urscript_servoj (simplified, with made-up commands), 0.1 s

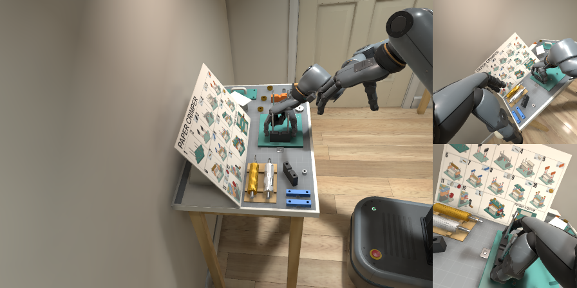R joints 44 30 -54 108 26 -75 78, 571 54 849, -3 33 -94, 100 2 -3, 52, tips 16 0 123, 28 92 125, 6 45 65, -13 42 58. L joints 24 99 18 129 -82 90 -132, 383 212 1114, 0 0 -100, -100 0 0, 96, tips 17 13 122, 29 -106 123, 6 -107 125, -18 -107 121. Torso joints 567. Base. Camera 443 868 1609, 31 -65 -69, -94 -30 -14
right: servoj([0.7627, 0.5179, -0.9400, 1.8934, 0.4513, -1.3092, 1.3575])
right: rq_move(116)
right: set_thumb([0.016, 0.000, 0.123])
right: set_index([0.028, 0.092, 0.125])
right: set_middle([0.006, 0.045, 0.065])
right: set_ring([-0.013, 0.042, 0.058])
left: servoj([0.4238, 1.7331, 0.3209, 2.2489, -1.4377, 1.5690, -2.3084])
left: rq_move(0)
left: set_thumb([0.017, 0.013, 0.122])
left: set_index([0.029, -0.106, 0.123])
left: set_middle([0.006, -0.107, 0.125])
left: set_ring([-0.018, -0.107, 0.121])
set_torso([0.567])
set_base([0.000, 0.000, 0.0000])

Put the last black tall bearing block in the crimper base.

right: set_thumb([0.017, 0.000, 0.123])
right: set_index([0.027, 0.094, 0.125])
right: set_middle([0.006, 0.043, 0.072])
right: set_ring([-0.013, 0.040, 0.064])
set_base([0.000, 0.000, -0.0003])
